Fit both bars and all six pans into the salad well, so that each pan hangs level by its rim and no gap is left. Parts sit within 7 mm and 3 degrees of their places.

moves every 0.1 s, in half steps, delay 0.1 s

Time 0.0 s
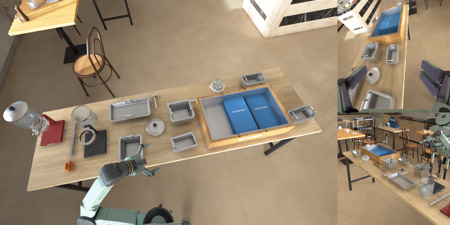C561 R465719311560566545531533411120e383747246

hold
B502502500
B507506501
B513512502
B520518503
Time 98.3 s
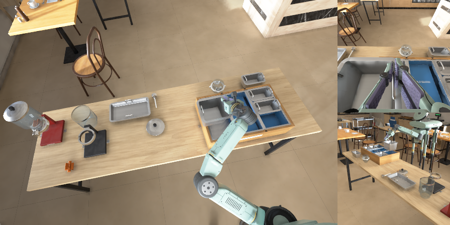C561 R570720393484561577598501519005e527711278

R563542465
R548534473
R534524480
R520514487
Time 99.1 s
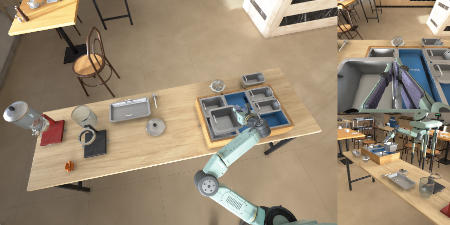C561 R586731384485562577598500518005e527712279

hold
hold
R500506500
R500516500
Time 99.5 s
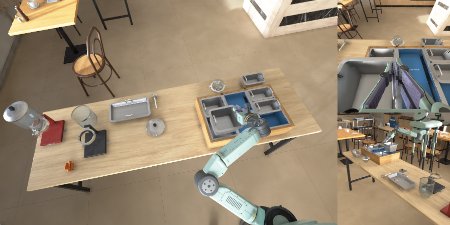C561 R586731384485562577598500518005e527712279

R501530499
R501546499499502501500
R500562500
R500574500496502501500
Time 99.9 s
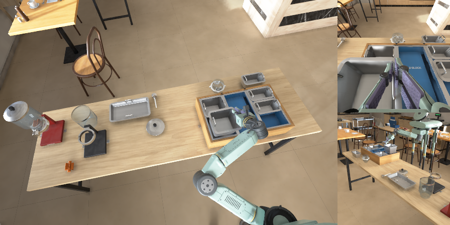C561 R586739384486562577598500518005e526714280

R501572499
R501568499
R500554500499502501500
R500540500
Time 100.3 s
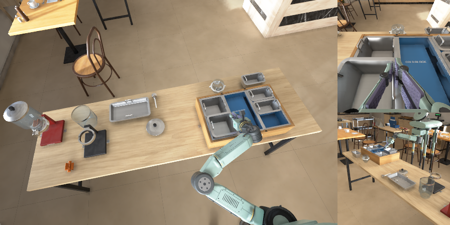C561 R587755384487563577599500517005e524722281

R500522497
R501510499
hold
R500498500499500501500
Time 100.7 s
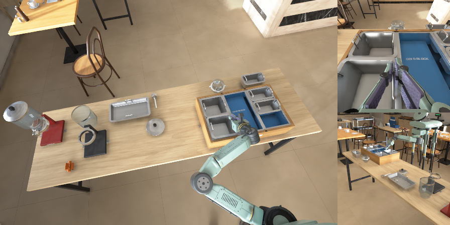C561 R587760384487563576599500516005e524725281

hold
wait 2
R499500499
R499502499499498501500
R499502499
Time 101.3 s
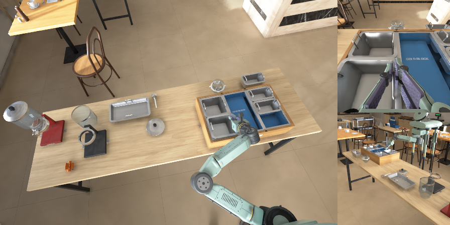C561 R587760384487563576599500516005e524725281

R499504499
R499506499
R500508500
R501508499
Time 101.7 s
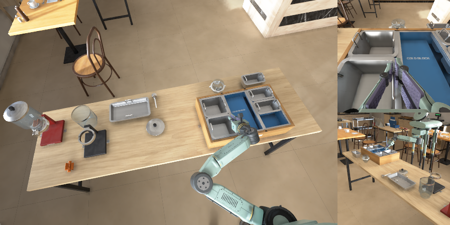C561 R586761384487564576599500517005e523726281

R501506499
hold
hold
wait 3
R499500499500500500518
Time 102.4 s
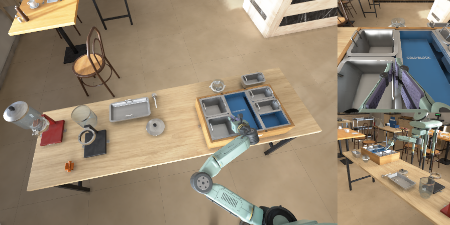C561 R586762384487564576599500517005e523726282

R499498499
R500496500
R500494500
R500492500
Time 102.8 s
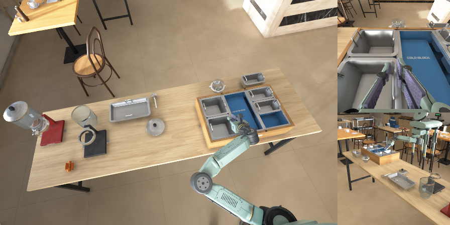C561 R586762384487564576599500517020e523726281

R500484500
R501468501e507474499
R500452500
R492438500500496500500
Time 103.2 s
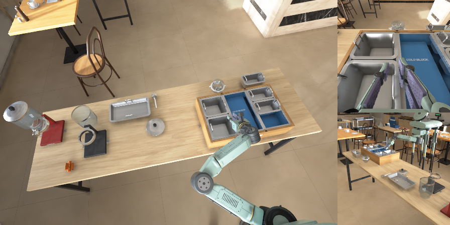C561 R586756384487564576599500517024e524724281

R480432499500494500500
R462440497501488501500
R444456494503480500500
R421474490503474500500
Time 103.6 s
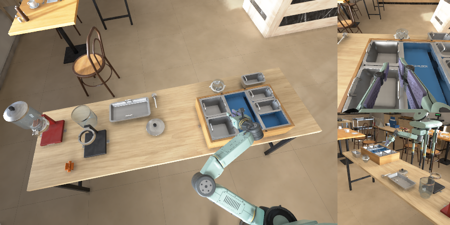C561 R580744383481563575597500524024e525717279

R406488488503468500500
R396498484504464502500
R392504482503462503500
R391506480501462501500
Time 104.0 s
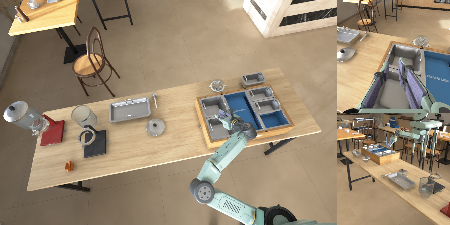C561 R560741380463561570589500547024e522715272

R392508479501464501500
R389510479503462503500
R388512480503462503500
R393512483503462503500
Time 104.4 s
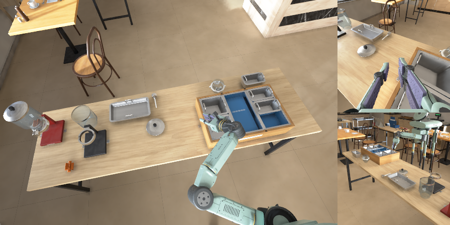C561 R536743376445560558572500569024e520715266

R392516482503462503500
R393518483501464504500
R393520483500464503500e500502503
R392520482500462503500
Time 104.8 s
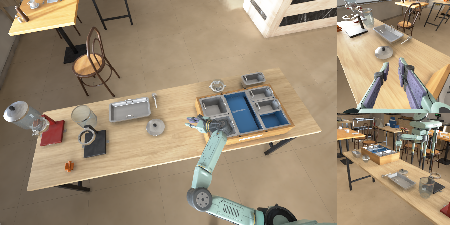C561 R513747372430558542551500586024e519717264

R393522481501462504500
R393526481501464504500
R395528482501464504500
R396530484501464504500
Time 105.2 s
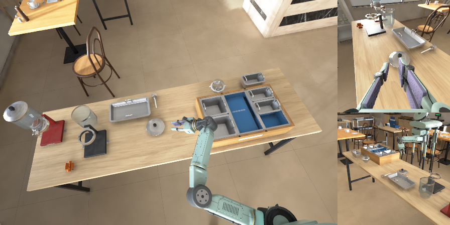C561 R489752367420556521525500597024e519719266

R396530484501464504500
R399530484501464504500
R405530484501466504500
R421526488500474503500
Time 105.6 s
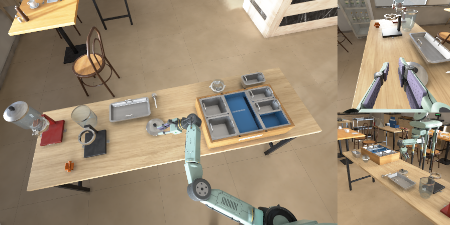C561 R467758364416554499498500600024e520724273

R437520490500480503500
R456514494500486503500
R473508497501490501500
R490504501
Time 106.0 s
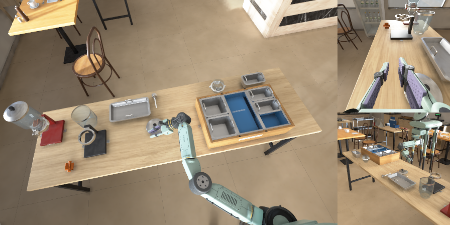C561 R454762361416553486484500599024e522729280

hold
hold
hold
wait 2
B502501500
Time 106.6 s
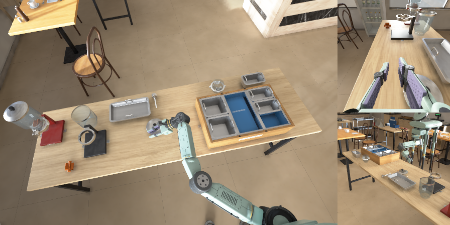C561 R454763361416553485483500598024e523729281

B508504500
R499502501 B518507500
B528511500
B536515500
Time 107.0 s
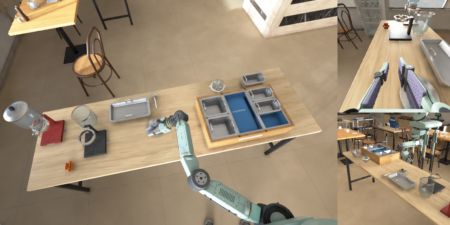C561 R451762366416553486483499598024e521729285

B543518500
B550521500
B555523500
B560525499
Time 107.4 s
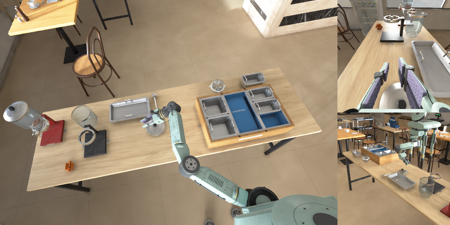C561 R439762383416553486483500598024e510729301

B562525499
B563526500
B563526500
B561525500
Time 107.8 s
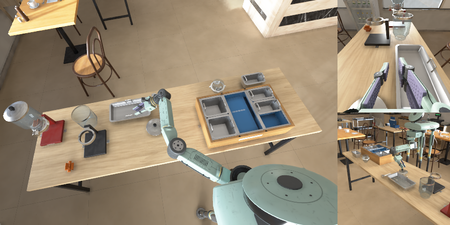C561 R423762408416553486483500599024e494729325

B558524500
B554522500
B549521500
B542517500
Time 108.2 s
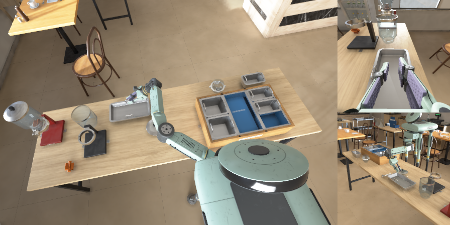C561 R409763431416553486483500599024e479729349

B535514500
B527511500
B517507499
B508504499
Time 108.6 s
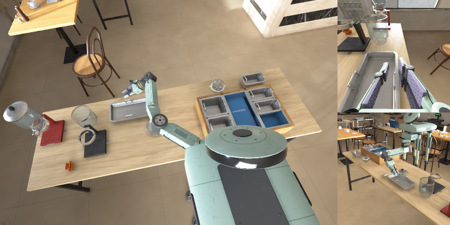C561 R401763444416553485483500598024e470729363

hold
hold
hold
hold
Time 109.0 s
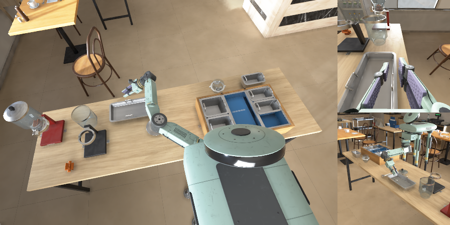C561 R400763444416553486483500599024e469729364

R496510498
R490522495
R482540492
R478552490
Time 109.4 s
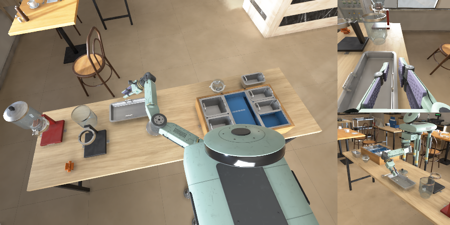C561 R399766444416553486483500599024e469730364

R476556492
R479554495500502500500
R485544495
R489534497
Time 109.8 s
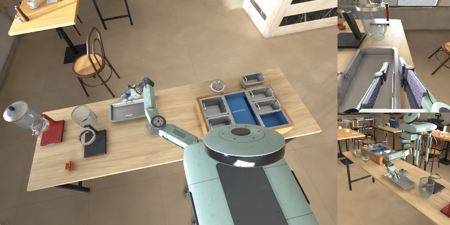C561 R394777442416553486484500599024e468736364

R493522498
R497512500
hold
R500502500
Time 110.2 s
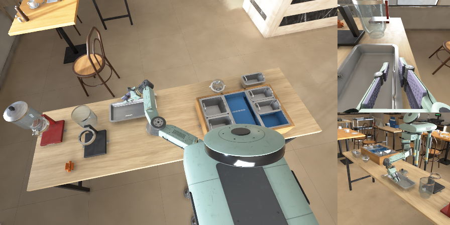C561 R393782442416553486484500599024e467739363

hold
hold
R500502500500500500476
hold
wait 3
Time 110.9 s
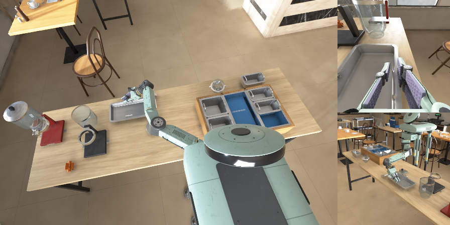C561 R393782442416553487484499599015e467739363

R500500500499500499500
hold
hold
R499496501
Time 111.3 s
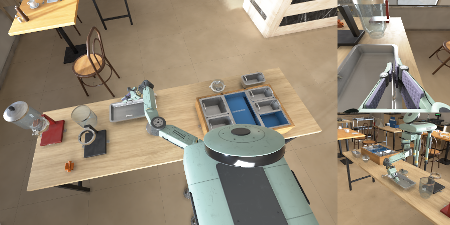C561 R393782442416553486484500599005e467739363

R499488501
R500474500
R501460499
R501456499
